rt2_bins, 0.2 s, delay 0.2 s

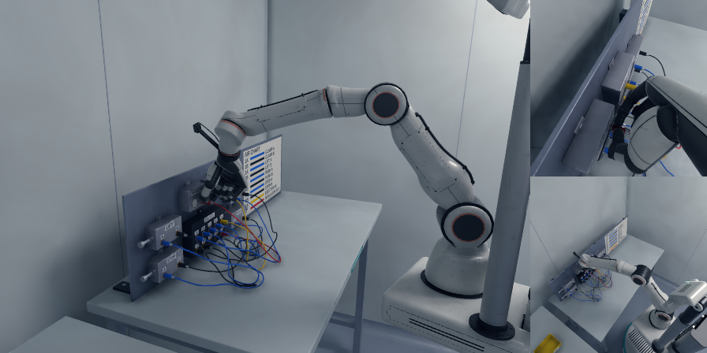R 758 246 1050, 30 40 -86, 29 -90 -32, 0, tips 24 53 155, 29 79 158, 9 63 91, -14 61 81, -31 59 74. Base. Camera -176 1068 1471, 62 -74 -26, -76 -64 1

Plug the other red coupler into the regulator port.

0 128 128 128 128 128 128 255 128 128 128 128 128 128 128 128 127 128 128 128 128 128 128 128 128 128
